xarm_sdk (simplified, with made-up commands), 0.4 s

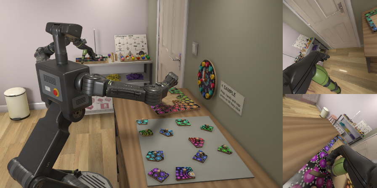R 499 -317 39, -1 0 -100, 29 96 0, 6, tips 15 36 124, 24 57 125, 6 57 125, -10 42 61, -21 40 55. L 413 269 234, 0 0 -100, -100 0 0, 96, tips 15 12 123, 21 -106 124, 4 -106 125, -13 -107 122, -28 -104 102. Base. Camera -719 -1185 748, 70 59 -40, 64 -77 0
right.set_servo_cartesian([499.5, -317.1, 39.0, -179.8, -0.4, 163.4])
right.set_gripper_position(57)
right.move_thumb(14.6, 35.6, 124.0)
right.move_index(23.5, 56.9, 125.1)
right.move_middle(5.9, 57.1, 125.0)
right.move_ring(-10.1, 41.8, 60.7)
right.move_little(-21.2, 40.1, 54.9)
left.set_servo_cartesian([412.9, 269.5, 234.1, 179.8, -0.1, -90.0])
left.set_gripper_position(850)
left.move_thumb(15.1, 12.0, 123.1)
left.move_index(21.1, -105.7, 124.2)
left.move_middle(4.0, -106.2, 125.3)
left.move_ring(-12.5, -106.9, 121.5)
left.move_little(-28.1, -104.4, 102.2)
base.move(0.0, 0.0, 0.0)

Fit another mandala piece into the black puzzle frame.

right.set_servo_cartesian([490.6, -325.3, 37.0, -179.8, -0.4, 163.4])
right.set_gripper_position(0)
right.move_thumb(14.2, 38.9, 122.9)
right.move_index(23.2, 55.5, 124.6)
right.move_middle(5.6, 54.2, 123.6)
right.move_ring(-10.3, 41.1, 60.1)
right.move_little(-21.1, 40.1, 54.7)
left.set_servo_cartesian([412.8, 269.4, 234.2, 179.9, 0.0, -90.0])
base.move(0.0, -0.1, 0.0)
